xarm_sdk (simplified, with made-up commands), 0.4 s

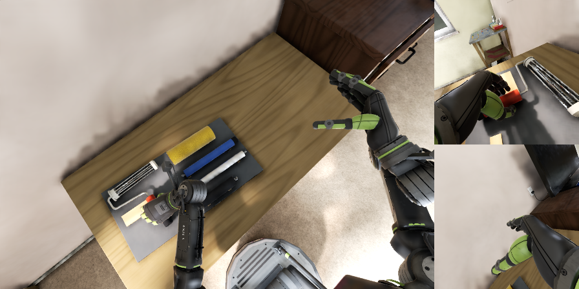R 440 -283 1261, 90 39 -20, 43 -88 20, 96, tips 15 -12 123, 21 106 124, 4 106 125, -13 107 122, -28 104 102. L 622 155 845, 37 9 -92, -5 -99 -11, 36, tips 15 -20 124, 21 -72 125, 4 -72 125, -12 -73 122, -28 -76 110. Base. Camera 387 64 1668, 29 -25 -92, -66 -76 0
right.set_servo_cartesian([439.7, -282.8, 1260.8, 135.5, -73.5, 69.1])
right.set_gripper_position(850)
right.move_thumb(14.9, -12.1, 123.1)
right.move_index(21.1, 105.6, 124.2)
right.move_middle(3.9, 106.3, 125.3)
right.move_ring(-12.5, 106.7, 121.6)
right.move_little(-28.2, 104.4, 102.2)
left.set_servo_cartesian([622.0, 155.1, 845.3, -173.0, -21.3, -5.6])
left.set_gripper_position(322)
left.move_thumb(14.9, -20.3, 124.3)
left.move_index(21.2, -71.7, 125.5)
left.move_middle(4.0, -71.7, 125.3)
left.move_ring(-12.0, -72.7, 121.8)
left.move_little(-27.7, -76.2, 109.6)
base.move(0.0, 0.0, 0.0)

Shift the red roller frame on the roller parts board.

right.set_servo_cartesian([439.6, -282.8, 1260.8, 135.3, -73.5, 69.3])
left.set_servo_cartesian([622.2, 154.4, 841.0, -173.0, -21.2, -5.6])
left.set_gripper_position(247)
left.move_thumb(14.9, -26.4, 124.3)
left.move_index(21.2, -69.0, 125.5)
left.move_middle(4.0, -69.3, 125.4)
left.move_ring(-12.0, -64.8, 121.8)
left.move_little(-27.7, -70.5, 109.6)
base.move(0.0, 0.1, 0.0)
